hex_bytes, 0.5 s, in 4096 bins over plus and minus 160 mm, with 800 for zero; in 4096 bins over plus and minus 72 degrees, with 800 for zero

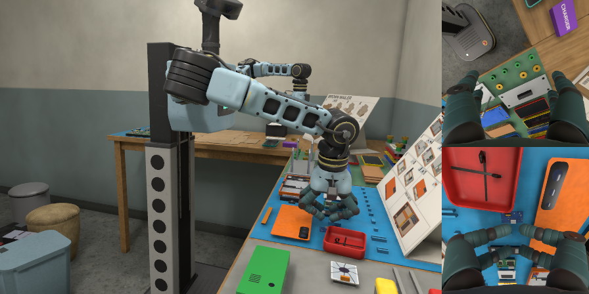R 245 303 636, 5 98 17, -96 0 29, 9, tips 19 -12 109, 19 13 109, -19 12 109, -19 -12 109. L 349 167 1343, 0 100 0, 76 0 65, 112, tips 19 66 131, 19 -66 131, -19 -66 131, -19 66 131. Base. Camera 321, 0 21 98, 100 -1 0

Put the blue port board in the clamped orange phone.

7E97E4897800800800EC3800800800800800800800800800800800800800800800800800800000800800800800800800800800800800800800800800800
